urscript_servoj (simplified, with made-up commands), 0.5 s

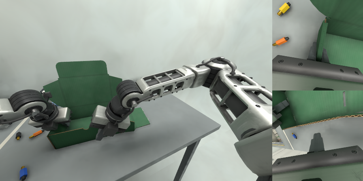R joints 107 39 -101 126 -94 52 -78, 377 -12 63, 24 48 -84, -13 -84 -52, 0. L joints 89 38 -88 101 -114 76 -124, 542 133 24, 46 -6 -89, -15 -99 -2, 9. Torso joints 303. Base. Head -25 27. Camera 123 -39 357, 81 -38 -45, -42 -91 0
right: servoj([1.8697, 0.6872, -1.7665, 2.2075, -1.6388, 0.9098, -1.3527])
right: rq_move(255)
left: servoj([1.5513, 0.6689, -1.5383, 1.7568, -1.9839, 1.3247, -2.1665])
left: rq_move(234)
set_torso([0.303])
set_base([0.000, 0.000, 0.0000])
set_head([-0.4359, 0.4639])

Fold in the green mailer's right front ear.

right: servoj([1.8727, 0.9586, -1.8164, 2.2580, -1.4886, 1.0550, -1.6787])
left: servoj([1.5459, 0.6679, -1.5484, 1.7654, -2.0081, 1.3184, -2.1602])
left: rq_move(240)
set_base([0.000, 0.000, 0.0002])
